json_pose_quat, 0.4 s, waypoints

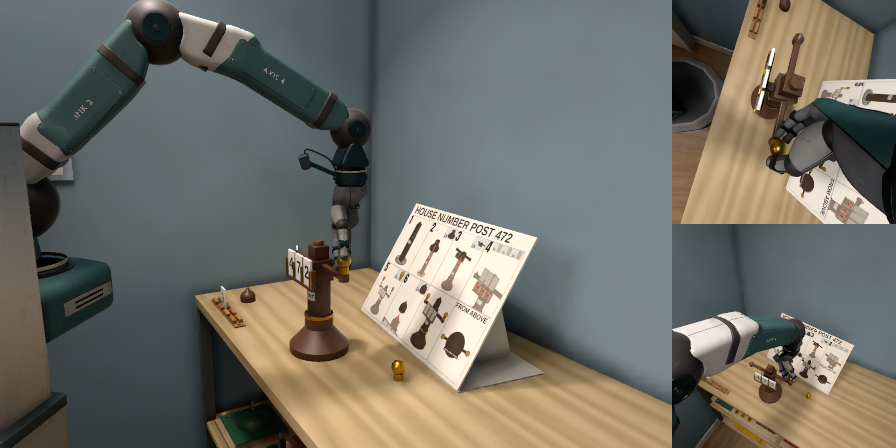R 276 -474 1037, -59 -12 -80, 78 15 -60, 30, tips 15 24 124, 24 69 125, 7 70 125. Base. Camera -612 -610 1278, 97 16 -19, 17 -99 0
{"arm": {"position": [0.276, -0.474, 1.037], "rotation": [0.200, -0.602, -0.733, 0.246], "gripper": 0.030, "thumb": [0.015, 0.024, 0.124], "index": [0.024, 0.069, 0.125], "middle": [0.007, 0.070, 0.125]}, "base": [0.000, 0.000, 0.000]}

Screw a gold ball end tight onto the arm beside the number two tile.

{"arm": {"position": [0.276, -0.474, 1.038], "rotation": [0.192, -0.578, -0.752, 0.252], "gripper": 0.029, "thumb": [0.016, 0.024, 0.124], "middle": [0.007, 0.069, 0.125]}}
